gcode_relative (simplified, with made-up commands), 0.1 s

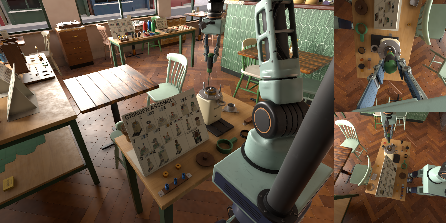R 515 -235 413, 1 -3 -100, 93 36 0, 32. Base. Camera -136 486 734, 68 -46 -57, -58 -82 -3

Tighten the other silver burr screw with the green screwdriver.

G91 G1 X-0.2 Y-0.4 Z-3.0 A0.0 B0.0 C-0.5 S0.4
